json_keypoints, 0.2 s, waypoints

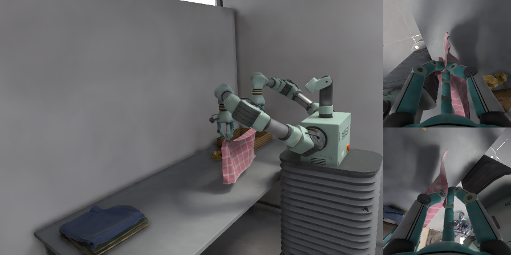R 418 -29 1111, 0 14 -99, -100 1 0, 0, tips 0 -5 147, 10 3 149, 2 5 144. L 418 311 1086, 0 0 -100, 97 26 0, 1, tips 0 4 146, 8 -8 146, -7 -7 146. Base. Camera -325 1475 1492, 62 -75 -24, -78 -62 -8
{"right": {"points": [418.1, -45.4, 1229.4, 427.9, -28.7, 1110.6, 407.9, -28.6, 1110.6], "thumb": [0.0, -5.0, 147.4], "index": [9.6, 3.3, 149.1], "middle": [2.4, 4.9, 143.6]}, "left": {"points": [418.4, 311.5, 1206.3, 428.2, 313.7, 1086.3, 408.0, 308.3, 1086.3], "thumb": [0.0, 4.4, 146.3], "index": [8.4, -7.9, 145.6], "middle": [-6.5, -6.6, 145.8]}, "base": [0.0, 0.0, 0.000]}

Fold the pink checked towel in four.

{"right": {"points": [418.4, -45.3, 1229.5, 456.0, -28.8, 1110.6, 380.4, -28.3, 1110.8], "thumb": [0.0, 31.0, 118.5], "index": [-33.9, -19.3, 102.9], "middle": [32.3, -18.1, 107.6]}, "left": {"points": [418.4, 311.7, 1206.3, 450.1, 319.7, 1086.2, 386.3, 302.6, 1086.4], "thumb": [0.0, -28.3, 120.5], "index": [-27.9, 15.8, 108.9], "middle": [28.7, 16.8, 108.9]}, "base": [0.0, 0.1, 0.000]}
